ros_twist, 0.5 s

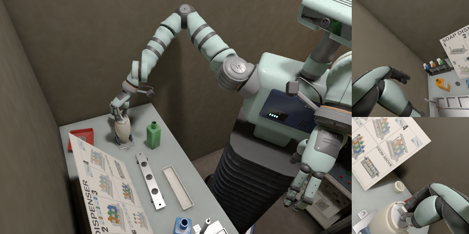R 270 -592 162, 3 -2 -100, 90 -44 3, 1, tips 12 31 104, 18 46 105, 3 44 106. L 466 -36 439, 0 0 -100, -100 0 0, 81, tips 13 10 103, 18 -89 104, 3 -89 105. Base. Camera 749 -174 767, -68 -25 -69, -43 90 9

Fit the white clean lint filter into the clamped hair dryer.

right_twist: {linear: {x: 0.000, y: 0.000, z: 0.009}, angular: {x: 0.00, y: 0.00, z: 0.00}}
right_gripper: {position: 0.008}
right_thumb: {thumb_x: -0.001, thumb_y: -0.038, thumb_z: 0.013}
right_index: {index_x: 0.003, index_y: 0.025, index_z: 0.009}
right_middle: {middle_x: -0.001, middle_y: 0.021, middle_z: 0.007}
left_twist: {linear: {x: 0.000, y: 0.000, z: 0.000}, angular: {x: 0.00, y: 0.00, z: 0.00}}
left_gripper: {position: 0.081}
left_thumb: {thumb_x: 0.000, thumb_y: 0.000, thumb_z: 0.000}
left_index: {index_x: 0.000, index_y: 0.000, index_z: 0.000}
left_middle: {middle_x: 0.000, middle_y: 0.000, middle_z: 0.000}
cmd_vel: {linear: {x: 0.000, y: 0.000}, angular: {z: 0.000}}
